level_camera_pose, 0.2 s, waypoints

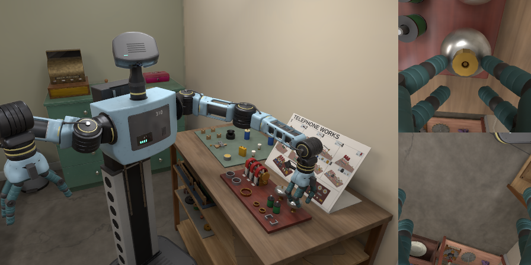R -402 424 530, 0 100 1, 67 -1 74, 112, tips 19 -66 131, 19 66 131, -19 66 131, -19 -66 131. L 374 649 815, 0 100 1, 89 0 46, 32, tips 18 24 131, 19 -24 131, -19 -23 131, -19 23 131. Base. Camera 735, 0 41 91, 100 1 0
R400606383500600501567499574112t500500500i500500500m500500500r500500500 L593662454500600501589500546032t500500500i500500500m500500500r500500500 B500500500

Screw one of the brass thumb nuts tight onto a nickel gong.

L595662456500600500546500589031t500501500
